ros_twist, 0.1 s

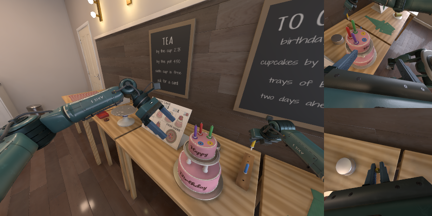R 713 -412 151, 59 -6 -81, -9 -100 1, 11. L 471 61 345, -12 -76 -64, -99 16 0, 110. Base. Camera 120 17 575, 90 17 -40, 19 -98 0

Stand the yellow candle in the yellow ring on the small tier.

right_twist: {linear: {x: -0.063, y: 0.109, z: 0.188}, angular: {x: 0.00, y: 0.00, z: 0.22}}
right_gripper: {position: 0.000}
left_twist: {linear: {x: 0.000, y: 0.000, z: 0.000}, angular: {x: 0.00, y: 0.00, z: 0.00}}
left_gripper: {position: 0.110}
cmd_vel: {linear: {x: 0.000, y: 0.000}, angular: {z: 0.00}}
